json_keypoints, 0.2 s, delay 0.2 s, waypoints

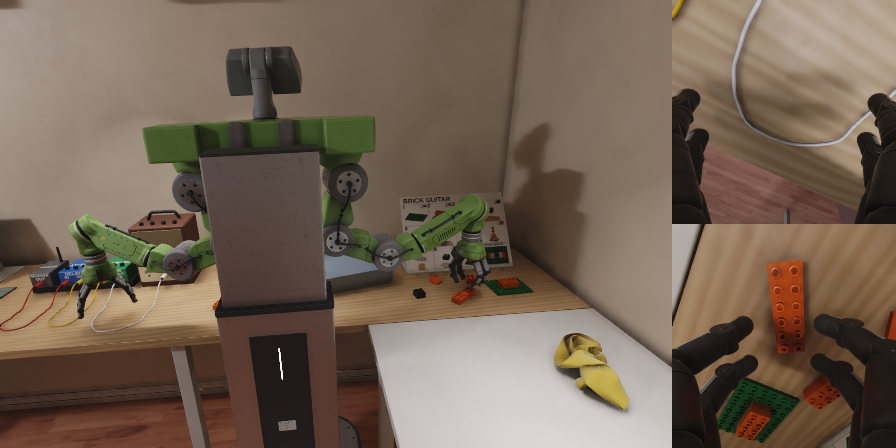R 131 -605 64, 0 -2 -100, 84 54 -1, 46, tips 18 -31 146, 18 31 147, -18 31 147, -18 -31 146. L 155 568 64, 0 0 -100, 51 -86 0, 126, tips 18 74 147, 18 -74 147, -18 -74 147, -18 74 147. Base. Camera -944 -100 673, 94 -6 -33, -8 -100 -4
{"right": {"points": [130.7, -602.9, 184.3, 103.3, -623.3, 64.6, 159.1, -587.2, 64.1], "thumb": [18.5, -31.2, 146.1], "index": [18.4, 31.3, 146.9], "middle": [-18.4, 30.6, 146.8], "ring": [-18.4, -31.3, 146.4]}, "left": {"points": [155.0, 567.3, 184.1, 191.8, 504.7, 63.8, 117.4, 630.4, 64.4], "thumb": [18.4, 74.0, 146.6], "index": [18.4, -74.1, 146.5], "middle": [-18.4, -74.1, 146.5], "ring": [-18.4, 74.1, 146.5]}, "base": [0.0, 0.0, 0.000]}

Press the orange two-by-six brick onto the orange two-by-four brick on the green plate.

{"right": {"points": [125.3, -586.5, 183.7, 99.1, -606.7, 63.5, 153.0, -566.8, 63.8], "thumb": [18.5, -31.0, 146.1], "index": [18.4, 31.2, 147.0], "ring": [-18.4, -32.0, 147.2]}, "left": {"points": [154.6, 567.0, 184.7, 191.5, 504.1, 64.5, 117.0, 629.8, 64.8]}, "base": [0.3, 0.0, 0.000]}
